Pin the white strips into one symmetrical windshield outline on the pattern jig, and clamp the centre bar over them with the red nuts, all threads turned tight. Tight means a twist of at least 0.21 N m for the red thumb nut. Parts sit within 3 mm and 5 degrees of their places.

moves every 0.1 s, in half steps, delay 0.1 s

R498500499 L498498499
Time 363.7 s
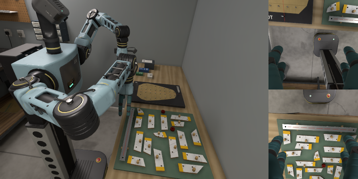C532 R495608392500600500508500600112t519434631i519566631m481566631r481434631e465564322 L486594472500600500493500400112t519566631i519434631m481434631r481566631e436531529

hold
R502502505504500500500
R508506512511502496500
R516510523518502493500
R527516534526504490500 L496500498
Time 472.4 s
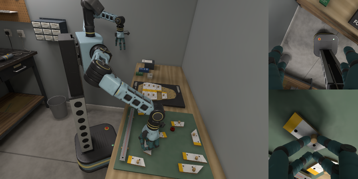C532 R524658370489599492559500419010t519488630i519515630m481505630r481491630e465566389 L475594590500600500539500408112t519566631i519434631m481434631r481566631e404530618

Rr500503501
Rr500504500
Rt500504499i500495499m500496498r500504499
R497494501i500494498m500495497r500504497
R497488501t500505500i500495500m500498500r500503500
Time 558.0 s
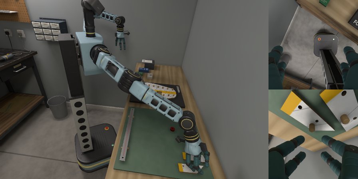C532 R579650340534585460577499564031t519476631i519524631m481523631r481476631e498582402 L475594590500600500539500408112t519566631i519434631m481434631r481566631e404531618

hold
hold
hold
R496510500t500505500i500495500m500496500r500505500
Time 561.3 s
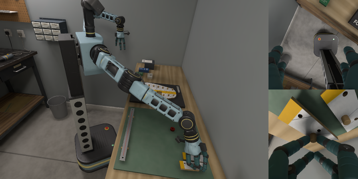C532 R578648340533585459577500564010t519488631i519513631m481508631r481495631e496580400 L475594590500600500539500408112t519566631i519434631m481434631r481566631e404531618

R493464515501490498500
R489460530501476498500
R480466555500454500500
R470478577500436500500e406480456 Le500500500
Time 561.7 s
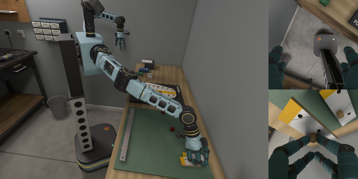C532 R578642342537585462572500570010t519488631i519513631m481508631r481495631e488576395 L475594590500600500539500408112t519566631i519434631m481434631r481566631e404531618

R462490601500414500500
R455498620503400499500
R452500632502390501500
R450500637503386499500
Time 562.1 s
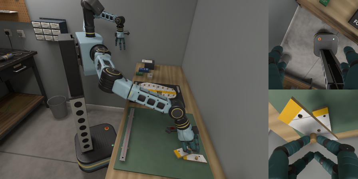C532 R572640360550585483531501595010t519488631i519513631m481508631r481495631e471574389 L475594590500600500539500408112t519566631i519434631m481434631r481566631e404531618

R449498639502384501500e442516494
R447498638503384499500e459522495
R447498638504382500500e477522498
R446498636504382502500e493520501
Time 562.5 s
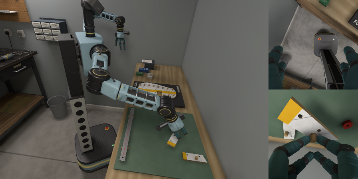C532 R564640383550585517466501594009t519488631i519513631m481508631r481495631e463576388 L475594590500600500539500408112t519566631i519434631m481434631r481566631e404531618

R444498635504384502500
R444496635502384501500i500495498
R441498633502384501500
R441498632502384501500
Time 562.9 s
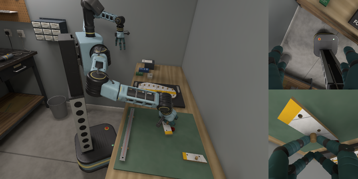C532 R554640406528585544415501552009t519488631i519513631m481508631r481495631e465578388 L475594590500600500539500408112t519566631i519434631m481434631r481566631e404530618

R440498631502384501500e555502509
R440498631504384502500
R441498627502384501500
R442498625501384503500
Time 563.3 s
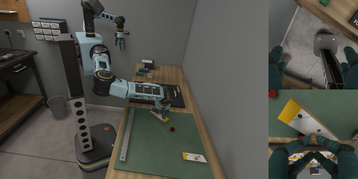C532 R544640428494585552401500488009t519488631i519513631m481508631r481495631e474577390 L475594590500600500539500408112t519566631i519434631m481434631r481566631e404531618

R442498625501384503500
R442498625501384503500
R440498624502386501500
R444498622502386501500
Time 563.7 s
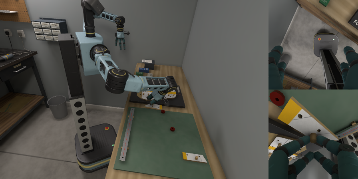C532 R534640449462585536430499429009t519488631i519513631m481508631r481495631e490576396 L475594590500600500539500408112t519566631i519434631m481434631r481566631e404531618

R444498620502386501500e612490578
R446498621500386500500e613490594
R447498619500388500500e609488610
R451498616500390500500e599490623
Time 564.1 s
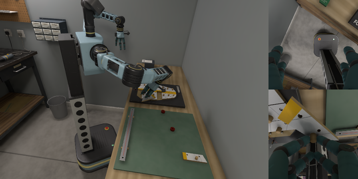C532 R524640469447585505490499400009t519488631i519513631m481508631r481495631e509574411 L475594590500600500539500408112t519566631i519434631m481434631r481566631e404530618

R455498607502400501500e584494625
R460502594502414501500e565498619
R468518571502434501500e546506599
R478534549502452501500
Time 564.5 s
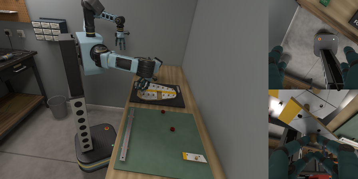C532 R517641486453585475546499411009t519488631i519513631m481508631r481495631e521574432 L475594590500600500539500408112t519566631i519434631m481434631r481566631e404531618

R486534527502472501500
R493522510
R497510501501498498500
hold
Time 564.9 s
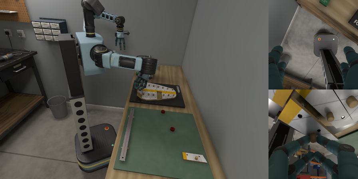C532 R515645491457584467561500420009t519488631i519513631m481508631r481495631e523576437 L475594590500600500539500408112t519566631i519434631m481434631r481566631e404531618

hold
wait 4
R499500497
hold
hold
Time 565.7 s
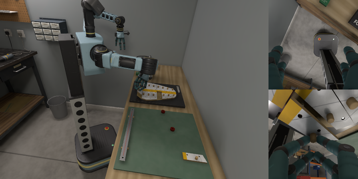C532 R516646491458585468560500420009t519488631i519513631m481508631r481495631e523576437 L475594590500600500539500408112t519566631i519434631m481434631r481566631e404531618

R495502496508500492500
R494504495513498486500
R494512493511498485500
R495520496
R497524497
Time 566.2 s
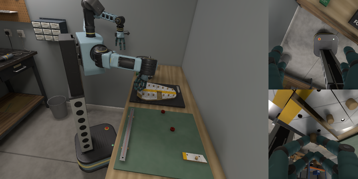C532 R515647490463588472561500421009t519488631i519513631m481508631r481495631e522575434 L475594590500600500539500408112t519566631i519434631m481434631r481566631e404531618

R498522499
R500518500
R498514499
R498512499
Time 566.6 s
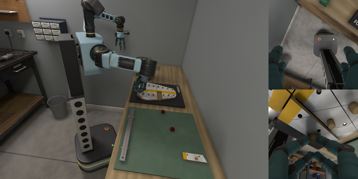C532 R515651490464589472561500421009t519488631i519513631m481508631r481495631e522577434 L475594590500600500539500408112t519566631i519434631m481434631r481566631e404531618

R498512499
R498512499
R499512497
hold
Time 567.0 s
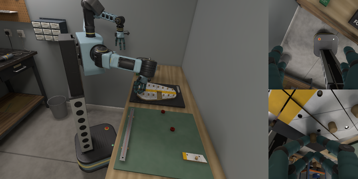C532 R515653490464589472561500421009t519488631i519513631m481508631r481495631e522578435 L475594590500600500539500408112t519566631i519434631m481434631r481566631e404531618

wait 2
R498500499t500501500i500498499m500498499r500502499
R498498499t500500501i500501500m500501500r500501500
R498490499t500498500i500502500m500502500r500498500
R498480499t500496500i500504500m500504500r500496500
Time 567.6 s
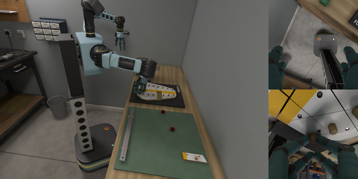C532 R515654490464589472561500421011t519487631i519514631m481509631r481495631e522578434 L475594590500600500539500408112t519566631i519434631m481434631r481566631e404531618

R498462499t500489499i500510500m500513500r500484500
R498450499t500490500i500510500m500514500r500483500
R498454499t500494500i500506500m500511500
R499464497500502500500
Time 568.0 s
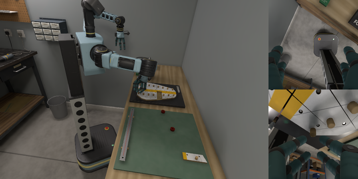C532 R515649490464589472561500421027t519478631i519521631m481518631r481484631e522576433 L475594590500600500539500408112t519566631i519434631m481434631r481566631e404531618

R503468488500512500500i500501500
R511464476499526502500
R520472456499546502500e473488442
R528484438499564502500e460494423
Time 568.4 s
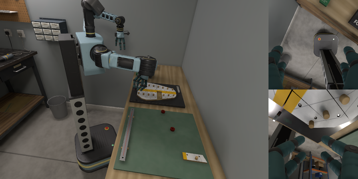C532 R516642488462589476554500416031t519477631i519524631m481523631r481477631e519574427 L475594590500600500539500408112t519566631i519434631m481434631r481566631e404531618

R538496419499584502500e441498406
R547498405499600502500
R552498398499610502500
R554498395499614502500
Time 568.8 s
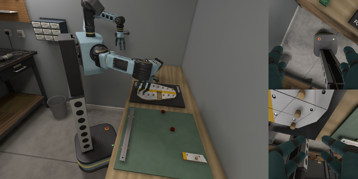C532 R523641475454589497506500400031t519477631i519524631m481524631r481477631e508574410 L475594590500600500539500408112t519566631i519434631m481434631r481566631e404531618

R556500394499614502500
R558500394499612502500
R559500393501612503500
R559500393501612503500
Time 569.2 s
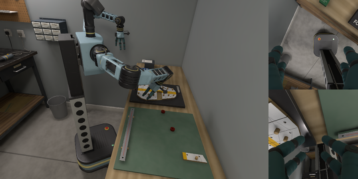C532 R533641458461588527442500418031t519477631i519524631m481524631r481477631e492576398 L475594590500600500539500408112t519566631i519434631m481434631r481566631e404531618

R560500391502614501500
R562498390500614500500e423508470
R561498387500614500500e430510475
R561498387500612500500e436510480
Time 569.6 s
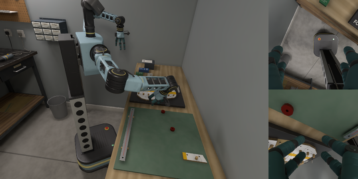C532 R545641439486587547404500472031t519477631i519524631m481524631r481476631e479577392 L475594590500600500539500408112t519566631i519434631m481434631r481566631e404531618

R561498387501612498500e447508485
R562498385501614498500e455504489
R563498384501614498500e462500492
R561498383501614498500e468498494
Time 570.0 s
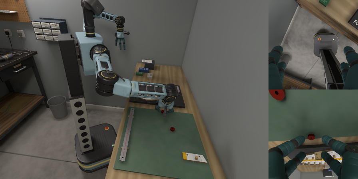C532 R556641420518587546407499538031t519477631i519524631m481524631r481476631e471578389 L475594590500600500539500408112t519566631i519434631m481434631r481566631e404531618

R559498382499614497500e482496496
R559498382500614496500e492494499
R559498382498614495500e506492501
R557498381498614495500
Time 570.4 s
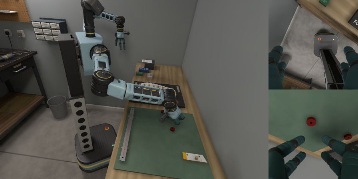C532 R566641401541587529444499583031t519477631i519524631m481524631r481476631e469577389 L475594590500600500539500408112t519566631i519434631m481434631r481566631e404531618

R555496382497614497500
R555496382497614497500
R555496382497616497500
R553500386495614496500
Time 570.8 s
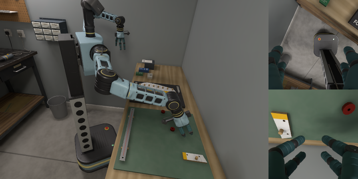C532 R577641377550586493516499599031t519477631i519524631m481524631r481476631e477575391 L475594590500600500539500408112t519566631i519434631m481434631r481566631e404531618

R546520396495604498500
R540540410495590498500
R530552432496570498500
R522550455496550498500
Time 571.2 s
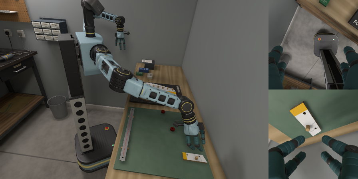C532 R585645358538586465568499573031t519477631i519524631m481524631r481476631e495578399 L475594590500600500539500408112t519566631i519434631m481434631r481566631e404531618

R512534477496530500500
hold
hold
R498500504498500499500
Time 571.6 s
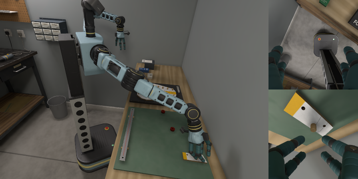C532 R587651353531585458580500559031t519477631i519524631m481524631r481476631e502581405 L475594590500600500539500408112t519566631i519434631m481434631r481566631e404531618

hold
hold
hold
hold
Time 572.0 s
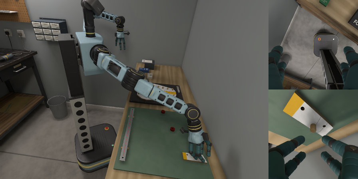C532 R587651353531585458580500560031t519477631i519524631m481524631r481476631e502581405 L475594590500600500539500408112t519566631i519434631m481434631r481566631e404531618

hold
R496496505
hold
R496496505
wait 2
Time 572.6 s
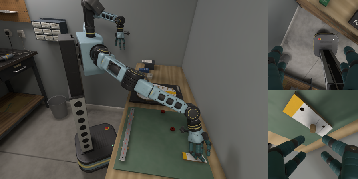C532 R587651354531585457580500560031t519477631i519524631m481524631r481476631e501581404 L475594590500600500539500408112t519566631i519434631m481434631r481566631e404531618

hold
R497510501t500505500i500495500m500495500r500505500
R496522500
R495528502m500495500
R497526503t500505500i500495500m500495500r500505500
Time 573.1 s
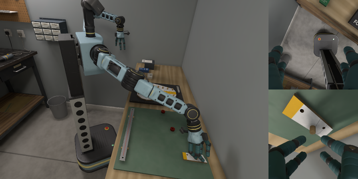C532 R587652354532585458580500560025t519480631i519521631m481521631r481479631e502582405 L475594590500600500539500408112t519566631i519434631m481434631r481566631e404531618

R497518501i500496500m500495500r500505500
R497510501t500505500i500496500m500495500r500505500
Rt500505500i500496500m500495500r500505500
Rt500505500i500496500m500495500r500505500
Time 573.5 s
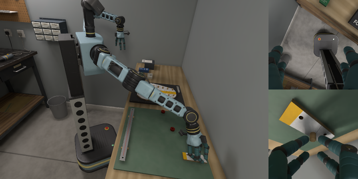C532 R587657354531585458580500560014t519486631i519516631m481515631r481485631e503584406 L475594590500600500539500408112t519566631i519434631m481434631r481566631e404531618

Rt500505500i500496500m500495500r500505500
Rt500499500i500501500m500495500r500505500
Rt500499500m500495500r500505500
Rm500495500r500505500
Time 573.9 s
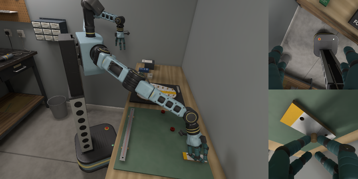C532 R587657354531585458580500560010t519488632i519515631m481510631r481490631e503584406 L475594590500600500539500408112t519566631i519434631m481434631r481566631e404531618

Rt500502500i500498500m500499500r500501500
Rt500505498i500493498m500496498r500504498
hold
Rm500495498r500504498
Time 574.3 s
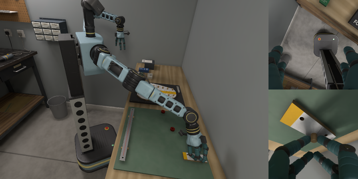C532 R587657354531585458580500560009t519489631i519514631m481507631r481493631e503584406 L475594590500600500539500408112t519566631i519434631m481434631r481566631e404531618

hold
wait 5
R497492501
R497486501
R497476501
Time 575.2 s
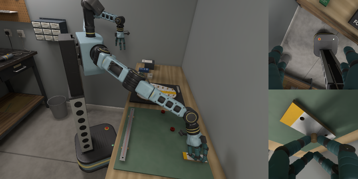C532 R587656354531585457580500560009t519489631i519514631m481506631r481493631e503583406 L475594590500600500539500408112t519566631i519434631m481434631r481566631e404531618

R497466503
R497452503
R497442501
R497450501
